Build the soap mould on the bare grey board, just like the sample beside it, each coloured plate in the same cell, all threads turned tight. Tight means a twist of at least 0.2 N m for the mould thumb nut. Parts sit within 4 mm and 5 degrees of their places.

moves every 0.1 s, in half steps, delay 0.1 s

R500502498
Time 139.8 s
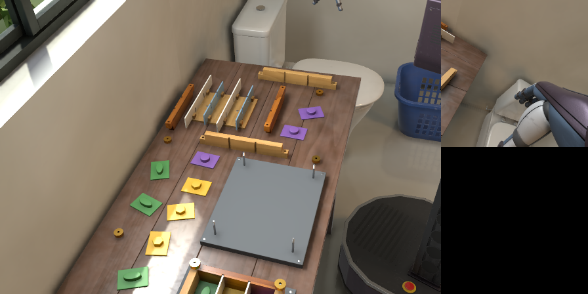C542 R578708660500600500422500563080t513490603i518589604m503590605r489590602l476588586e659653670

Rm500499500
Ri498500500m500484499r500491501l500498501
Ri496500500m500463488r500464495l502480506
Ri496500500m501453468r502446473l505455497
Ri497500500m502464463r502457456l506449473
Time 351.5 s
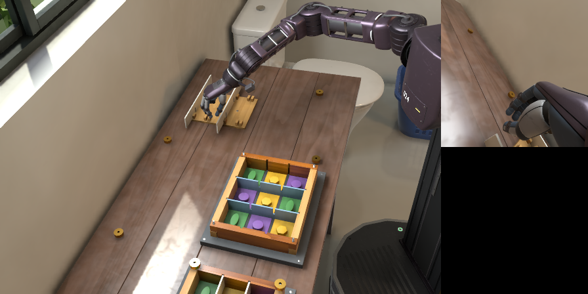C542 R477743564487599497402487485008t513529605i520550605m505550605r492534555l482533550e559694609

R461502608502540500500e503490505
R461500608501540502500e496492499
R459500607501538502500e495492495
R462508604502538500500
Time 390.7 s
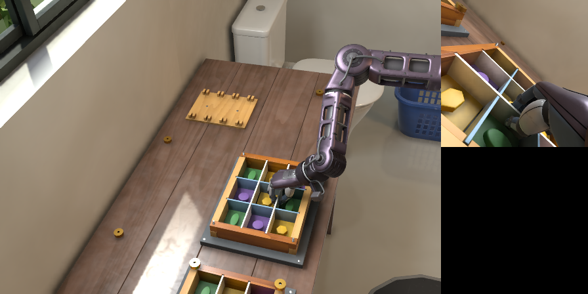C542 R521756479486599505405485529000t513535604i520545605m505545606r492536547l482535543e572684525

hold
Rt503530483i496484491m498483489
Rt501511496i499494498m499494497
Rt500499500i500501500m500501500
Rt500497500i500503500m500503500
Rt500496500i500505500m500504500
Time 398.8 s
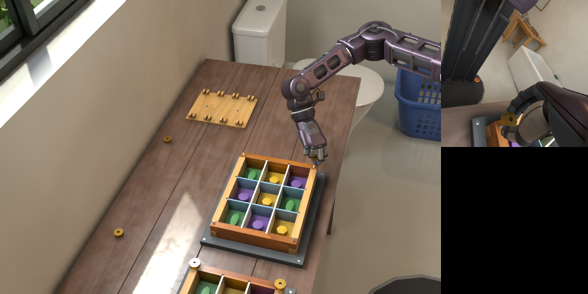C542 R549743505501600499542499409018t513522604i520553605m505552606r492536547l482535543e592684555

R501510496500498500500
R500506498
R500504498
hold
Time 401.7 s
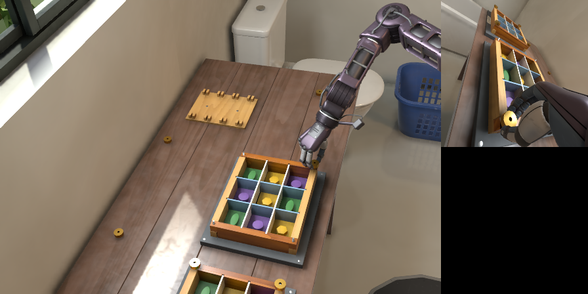C542 R548747505500600500419500442018t513522604i519553605m505551605r492536547l482535543e607678565

R497502495t500507498i500497499m500498499
R493500488t500500501i499500500m500500501
R488500483t500498500i499503500m500502500
R484500482t500498499i499505500m500505500
R486502480t501497499i500509501m500513500r500500501l500499501
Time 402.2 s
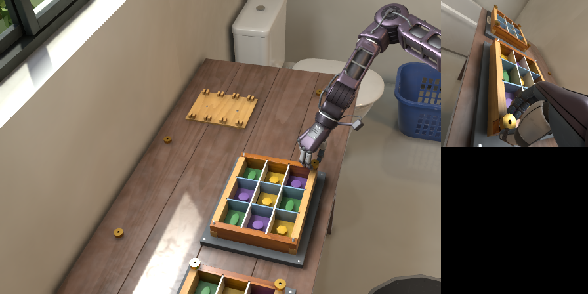C542 R547747504500600500419500441024t512516605i519553605m505551606r492536547l482535543e605678565

R496502474500498500500i501508501m500511500r500497503l501497503
R501502471t502505500r500498505l500499503
R498502473500498500500t503509500r500499503l500499503
R491502477500498500500t502512500r500500502l500500505
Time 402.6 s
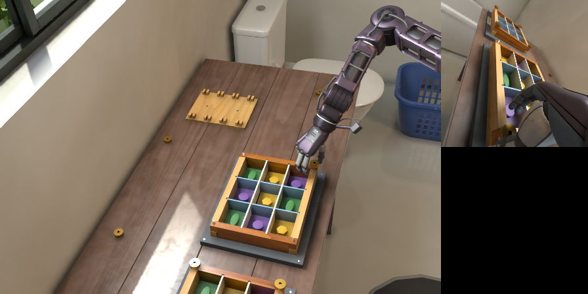C542 R546747500500600500419501441045t512505604i520563606m505563605r492533551l482533545e602679562

R485502486t501513500r500500502
R480502497500498500500t499512499
R478502507500496500500t497510499r500500502
R480502516t495506499r500500502
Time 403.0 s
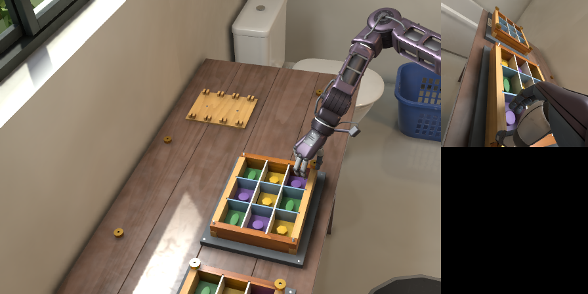C542 R544747498501600500420501440036t517514605i520563606m505564605r492534553l482533550e600679561

R485502521t493502500
R492504523500498502500t493498500
R501504523t494494500r500500501
R508504516500498500500t495492501
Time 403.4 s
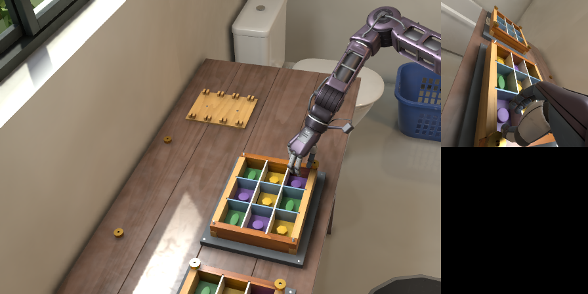C542 R540747502500600500421500438027t512523603i520563606m505564605r492534555l482533550e601678562

R517502506500496500500t498491501
R521502497t500490501e513488507
R525502490t502490501
R525502483500498498500t505491501
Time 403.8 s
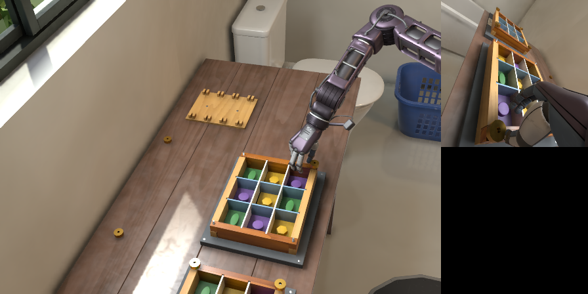C542 R542747504500600500422500437032t507518603i520563606m505564605r492533555l482533550e602677563

R521502474t508494501
R513502470500498500500t510498501
R503502470t511503501
R494502476500498500500t509508501
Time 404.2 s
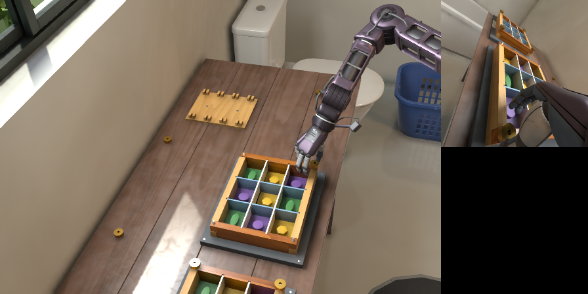C542 R546747501500600500423500436047t508504604i520563606m505564605r492533555l482533550e602677563

R485502484500498500500t506510500
R481502495t502509500
R480502505500498500500t499508499
R482502514t496506500
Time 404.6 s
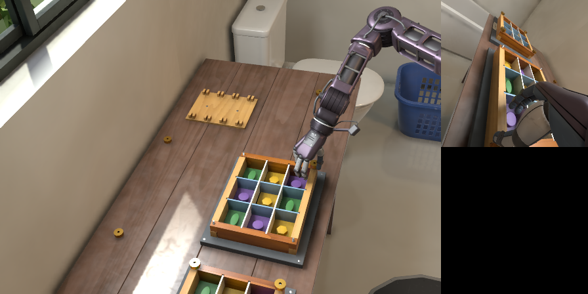C542 R544747498500600500424500435039t520512605i520563606m505564605r492533555l482533550e599678561

R483502518500498500500t494503500
R488504522502496500500t492499500
R499504522t490495500
R507506520t489492501e513488507
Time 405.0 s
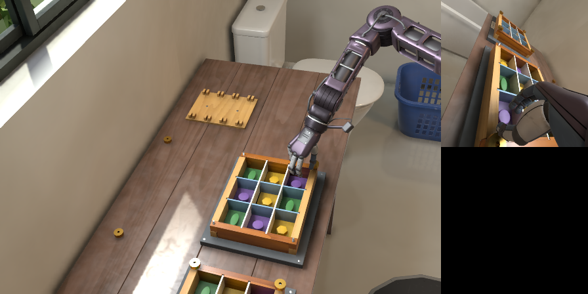C542 R540747500500600500425500434028t521522603i520563606m505564605r492533555l482533550e599677560

R518506513500498500500t490489501
R524504504t493487501
R527504492500498500500t498487501
R525502483500496500500t502488501
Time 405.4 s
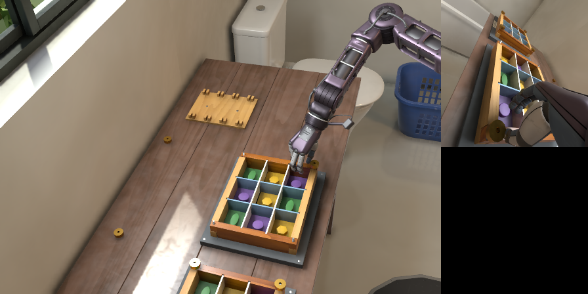C542 R542747503500600500426500433032t507519603i520563606m505564605r492533555l482533550e601676562

R522502477t506491501
R517502473t509496501
R507502471500498500500t511501501
R498502475t510506501
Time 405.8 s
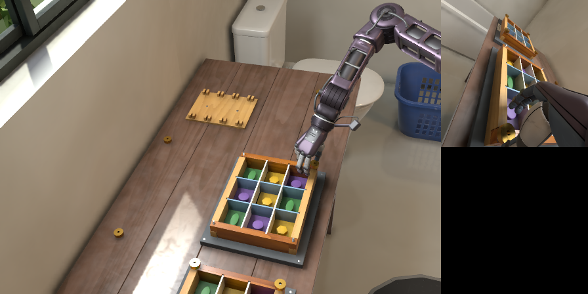C542 R546747501500600501427500431047t505503604i520563606m505564605r492533555l482533550e602676562

R488502483500498500500t508510501
R482502491500498500500t504513500
R477502501t501514500
R477502511500498500500t497513499
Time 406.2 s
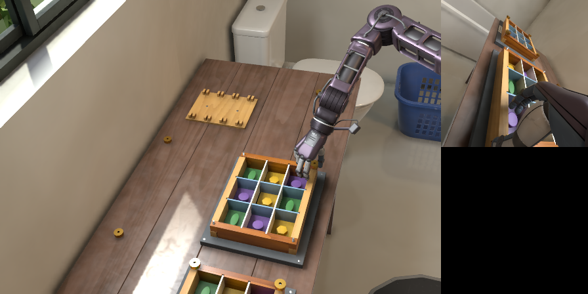C542 R545747498500600501428501430046t518505605i520563606m505564605r492533555l482533550e599677560

R479502518t495511499
R486502523500496502500t490507500e507486504
R496504524t489500500
R508504518500496500500t489495501
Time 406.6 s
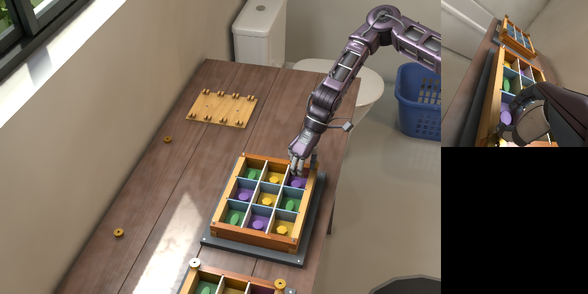C542 R541747500500600500429500430028t520523603i520563606m505564605r492533555l482533550e599676560

R516506510t491492501
R522504503t494489501
R526504494502498500500t497487501
R526504486t501486502
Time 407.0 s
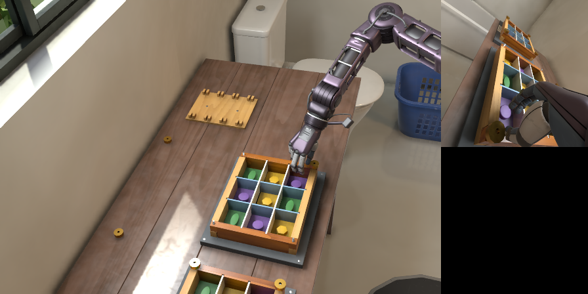C542 R542747503500600500430500428027t507523603i520563606m505564605r492533555l482533550e601675561

R526504480500498498500t506487502
R521504474499498498500t511491502
R512502470t515497502
R498502473500498500500t514504501
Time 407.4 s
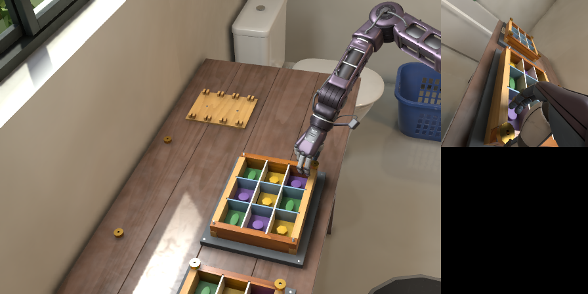C542 R546747501500600500431500427046t503505604i520563606m505564605r492533555l482533550e601675562

R488502481t511509500
R482502491500498500500t505511500
R479502501t501509500
R479502509500496502500t498509500
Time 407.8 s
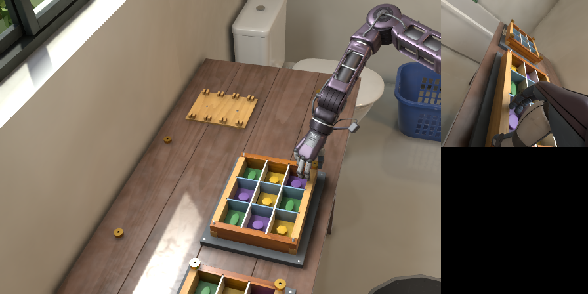C542 R545747497500600500432501426043t520508604i520563606m505564605r492533555l482533550e599675560

R481502518
R486504521t493503500e509492506
R494504523500498500500t491498500e511490507
R503506521t489494501e514494510
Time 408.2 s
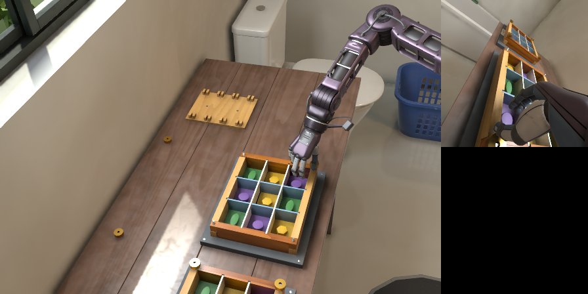C542 R541747500500600500434500425028t524522603i520563606m505564605r492533555l482533550e599675560

R513506515502496499500t488490501
R520506509t485486502
R526506504502496500500t484481502
R527506498t485477502
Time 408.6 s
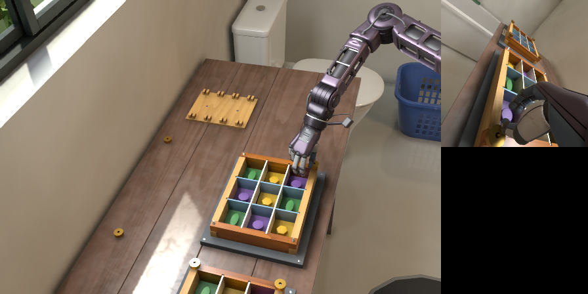C542 R543747501500600500435500424021t517530601i520563606m505564605r492533555l482533550e600675561

R527506492500498500500t487472502
R521506489500498498500t490467502
R516506485500498498500t495465502
R511506490500498498500t499464501
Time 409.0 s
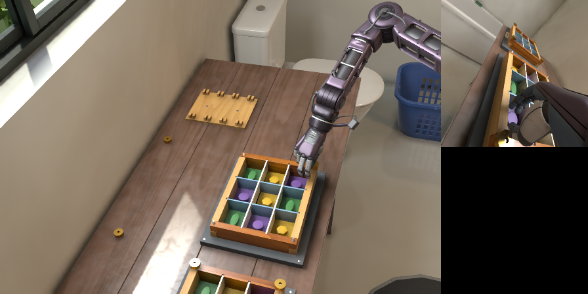C542 R546747498499600500436500423022t504528601i520563606m505564605r492533555l482533550e600674561

Rt503464500
R509508504t507465500
Rt509465499
Rt511466499
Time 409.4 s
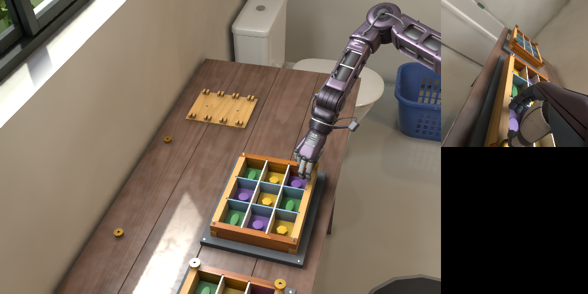C542 R545747496499600500437499422030t502521602i520563606m505564605r492533555l482533550e599674560

Rt512467498
R508514510t512469498
R498516508500500498500t505477497
R484504498t499509501
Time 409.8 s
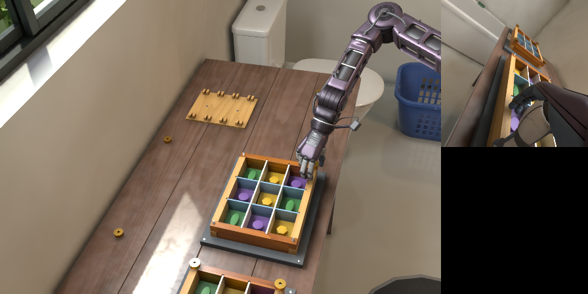C542 R547747497500600501437501423055t516495604i520563606m505564605r492533555l482533550e599675560

R479500495500498500500t495522502
R479500503t495522502
R481500512500498502500t494522501
R482502516500496502500t493524500e505496503
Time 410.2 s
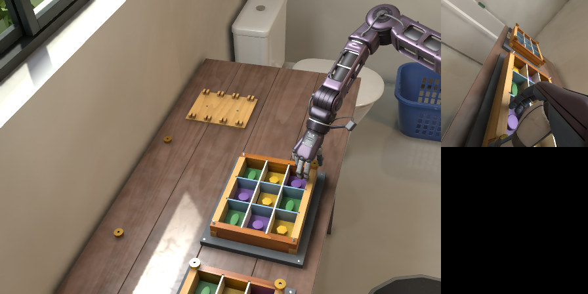C542 R544748498501600500437501422053t523498604i520563606m505564605r492533555l482533550e598676559

R483502518t488526499e509496506
R487502518501496502500t485526498e512498509
R497502514t482527498
R503502505t479528496
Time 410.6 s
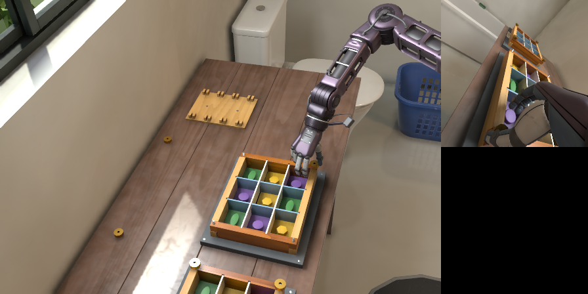C542 R544748501501600500438501421046t529504604i520563606m505564605r492533555l482533550e599676560

R509502496500496502500t481529495
R513502491t487529494
R516502496500496500500t498523494
R519500505t504513497
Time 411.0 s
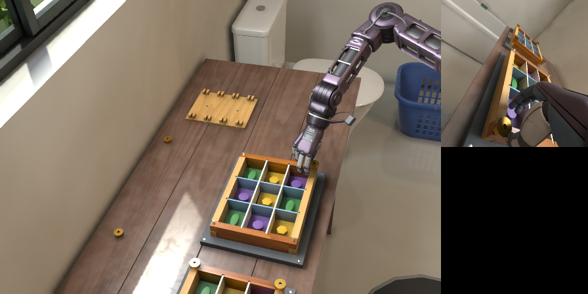C542 R545748503500600500440500420024t500527601i520563606m505564605r492533555l482533550e602676562

R521500514t507504500
R519500513t509497502
Rt510491504
R510506500t510485506
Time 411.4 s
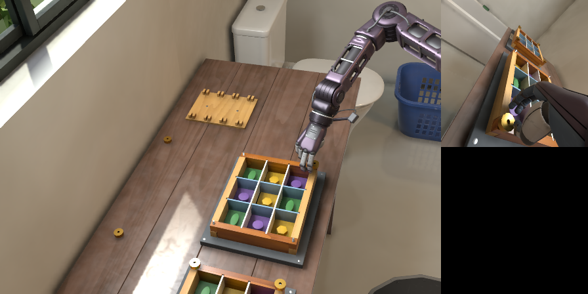C542 R547747505499600500441500420013t502537597i520563606m505564605r492533555l482533550e605676564

Rt512483506
Rt513482506
Rt514482505
Rt512484503
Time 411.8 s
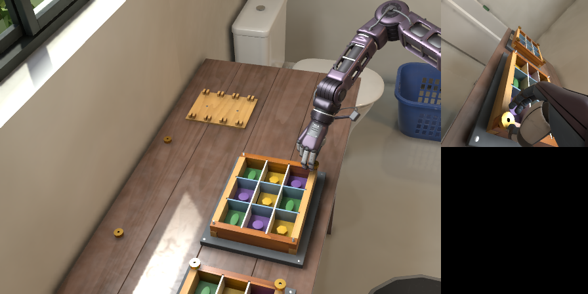C542 R548746505499600501441500420025t508525602i520563606m505564605r492533555l482533550e605675564

Rt502494501
R496500491t496501500
R490500483t494503500
R487502478t496503499
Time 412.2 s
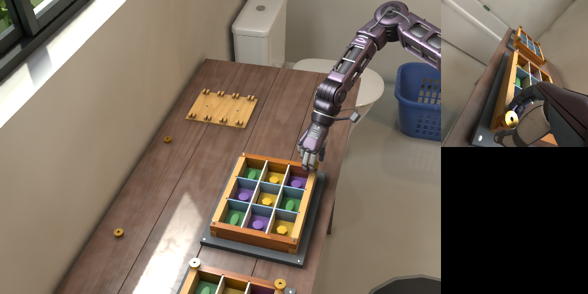C542 R548747505500600500440500420038t516512605i520563606m505564605r492533555l482533550e604676564

R489502479
R497502477t499503499
R506500477t499507500e492484492
R507500473t500510500e492482492
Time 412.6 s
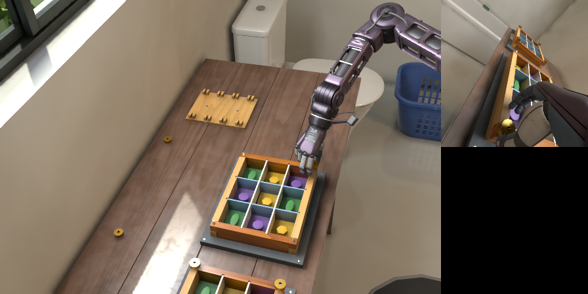C542 R547748501500600500440500420044t512507604i520563606m505564605r492533555l482533550e601675562

R502500474t501513500
R493500478t501515499
R483502486t499515499
R477502494t498512498
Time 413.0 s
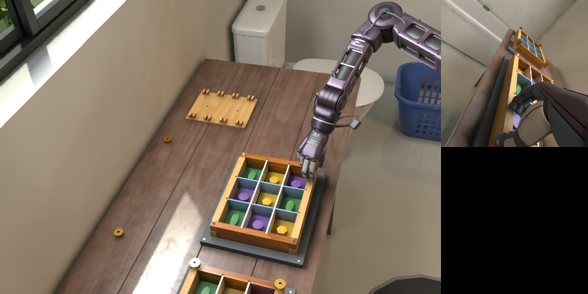C542 R547748498500600500440500420039t515511605i520563606m505564605r492533555l482533550e599674560

R474502504t496507498
R479502511
R484502517t498496501
R491500518t499493502
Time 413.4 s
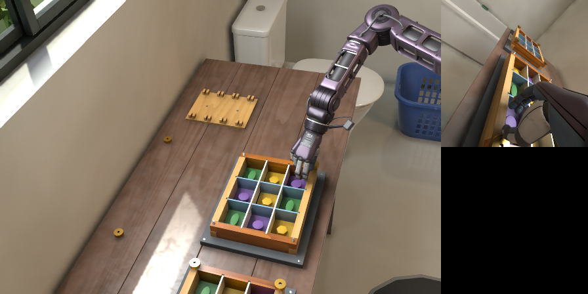C542 R543748498500600500440500420027t513524603i520563606m505564605r492533555l482533550e597675559

R500500518t500491502
R509502515t500491501
R516504510t500489501
R524504502t501488501
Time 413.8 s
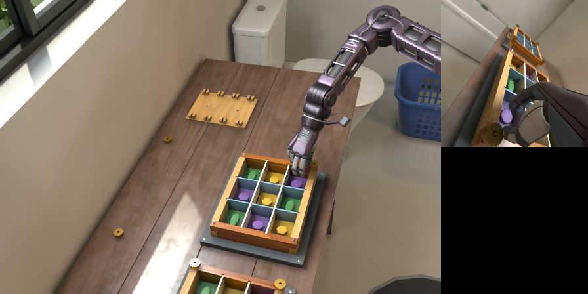C542 R541747502500600500440500420029t511522604i520563606m505564605r492533555l482533550e599677560

R528504496t503488501e513482507
R528502496t507489501
R524502504t511493501
R522502512t511498501
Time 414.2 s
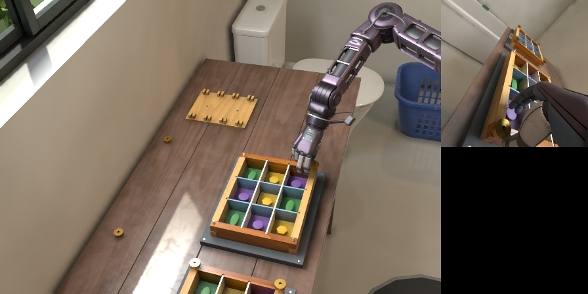C542 R545748503500600500441500420041t506510604i520563606m505564605r492533555l482533550e601675562

R517500516t504504500
R510502511t499506500
Rt497506500
R500502498t497504500
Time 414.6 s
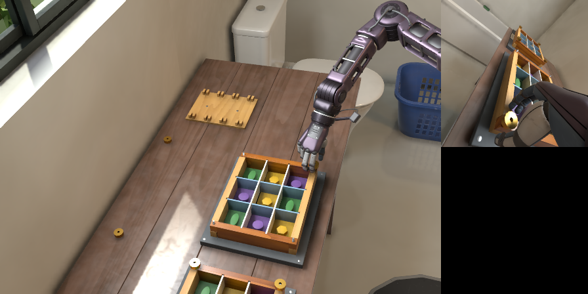C542 R549748505500600500440500420040t515511605i520563606m505564605r492533555l482533550e605676564

hold
hold
R501472502500502500500t500499500i500502500m500501500
R501450513500506500500
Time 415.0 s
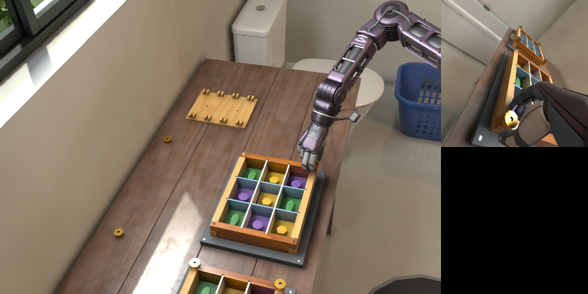C542 R549748505500600500440500420036t513514605i520563606m505564605r492533555l482533550e605676564

R498454549500516500500
R498482584500524500500e561490529
R498504609500530500500e567502531
R500514615500532500500e562506525
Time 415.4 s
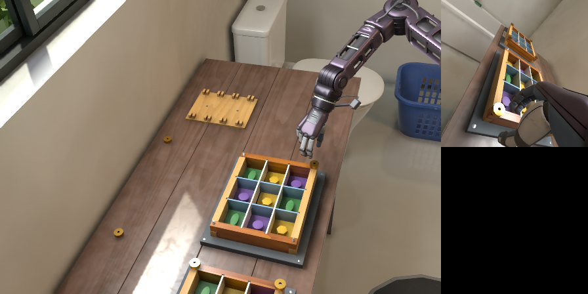C542 R548740514500600500433500426039t513513605i520565606m505565605r492533555l482533550e613673568

R503518614500534498500e560512523
R507516615502534500500
R511516614502532500500
R513516614502532500500
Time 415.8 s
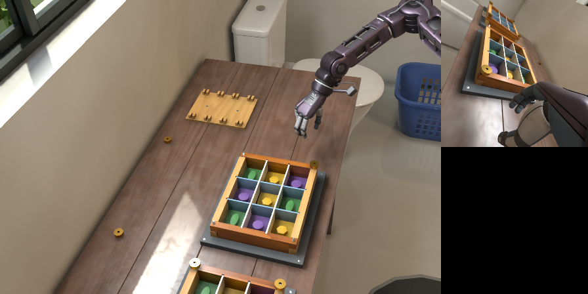C542 R549743541500600500416500445039t513513605i520565606m505565605r492533555l482533550e628677573

R515516613500532500500
R517516613500532500500
R522516612502530500500e538506505
R526516611502530499500
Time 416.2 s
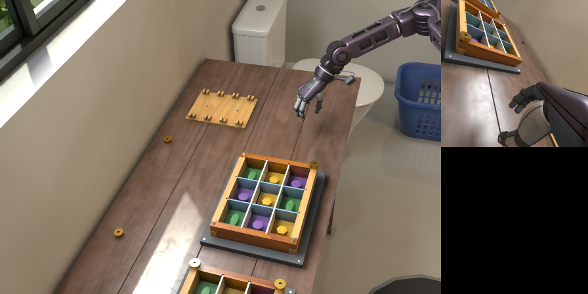C542 R553746564500600499407500464039t513513605i520565606m505565605r492533555l482533550e636680575

R529514610502530499500
R532516611502530500500
R534516611502530500500
R537516610500530500500
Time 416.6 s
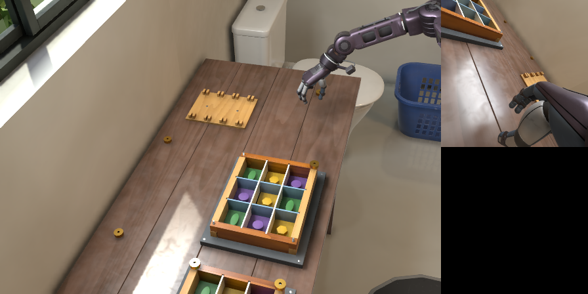C542 R559749586500600500401500484039t513513605i520565606m505565605r492533555l482533550e642683576

R540520607500530500500
R538526596502528500500
R530538569502520500500e494512501
R516544537502510499500e484510498
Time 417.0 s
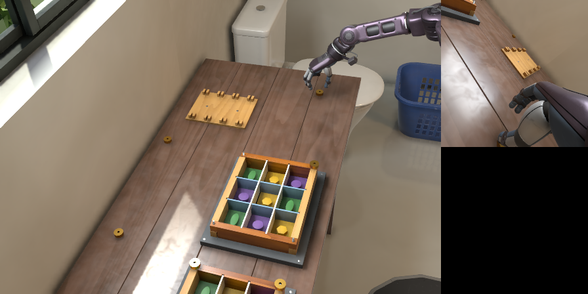C542 R566752605500600500400500502039t513513605i520565606m505565605r492533555l482533550e643685576

R505532514502504499500
hold
hold
hold
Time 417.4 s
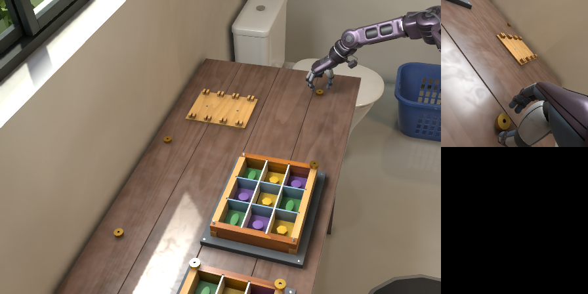C542 R568758610501600500400501507039t513513605i520565606m505565605r492533555l482533550e640687575

hold
R501514496500500502500
R499526496
R499530496
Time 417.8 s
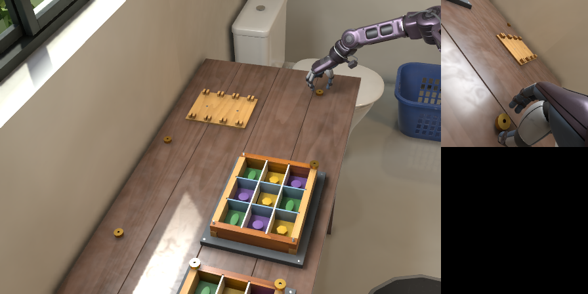C542 R568760609500600500400500507039t513513605i520565606m505565605r492533555l482533550e640689575

R499522498
hold
hold
hold
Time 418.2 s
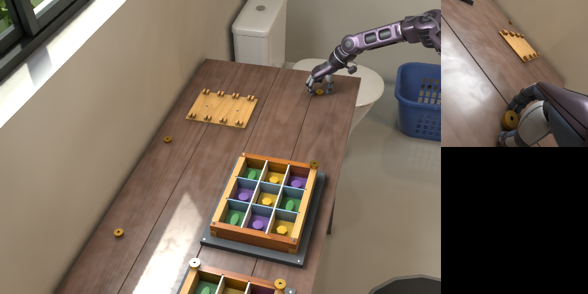C542 R568763609500600500400500507039t513513605i520565606m505565605r492533555l482533550e639690575

Rt500506500i500494500m500495500
hold
Rt500506500i500494500m500495500
Rt500506500i500493500m500494500
Rt500506500i500494500m500495500
